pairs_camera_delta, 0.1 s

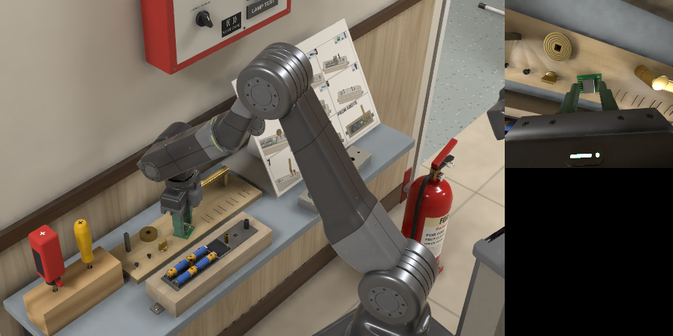R -154 126 1696, 0 78 63, 35 -59 73, 34. Base. Camera 1204, 1 -78 -63

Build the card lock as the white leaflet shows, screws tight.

position x=+0 y=+4 z=+3 rotation rx=+0.0 ry=+0.0 rz=+0.1 | base forward=+0 left=+0 turn_left=+0.0
